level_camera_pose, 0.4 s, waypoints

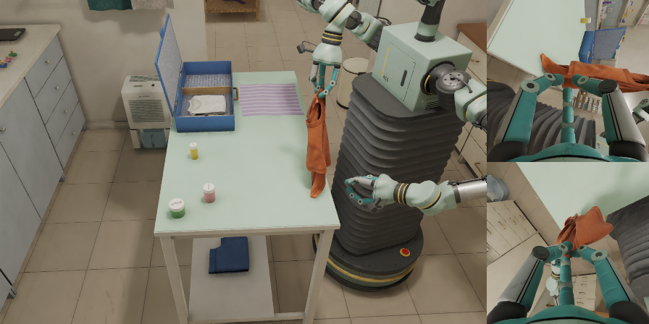R 234 647 1069, -17 94 -28, 85 29 43, 1, tips 0 0 145, -4 13 143, -12 2 149. L 338 872 880, -71 37 60, -57 -80 -18, 16, tips 0 16 147, 14 -8 147, -13 -8 146. Base. Camera 1855, 0 66 75, 100 1 0
R558662517483594472585529543001t500500500i500500500m500500500 L585718470429537560443420482016t500500500i500500500m500500500 B500500500

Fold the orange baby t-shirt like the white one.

R546664522485596476586524544048t500527478i476471469m543480461 L584718470429537560443420482015
